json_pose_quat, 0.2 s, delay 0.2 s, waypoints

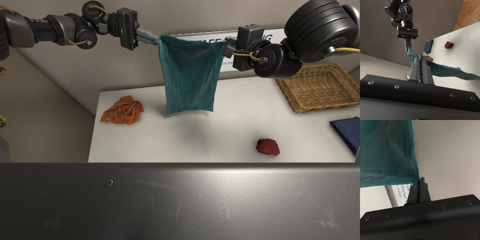R 564 -167 523, 90 28 -34, 33 11 94, 3. L 572 85 522, -32 -93 -15, -16 21 -96, 4. Base. Head 0 63. Camera 114 -1 818, 45 0 -89, 0 -100 0
{"right": {"position": [0.564, -0.167, 0.523], "rotation": [0.340, 0.484, 0.661, 0.462], "gripper": 0.003}, "left": {"position": [0.572, 0.085, 0.522], "rotation": [0.178, -0.043, -0.757, 0.627], "gripper": 0.004}, "base": [0.000, 0.000, 0.000], "head": [0.000, 1.099]}

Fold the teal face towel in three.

{"right": {"position": [0.563, -0.166, 0.523], "rotation": [0.341, 0.483, 0.661, 0.462], "gripper": 0.000}, "left": {"position": [0.572, 0.086, 0.522], "rotation": [0.177, -0.044, -0.757, 0.627], "gripper": 0.000}, "head": [-0.002, 1.098]}
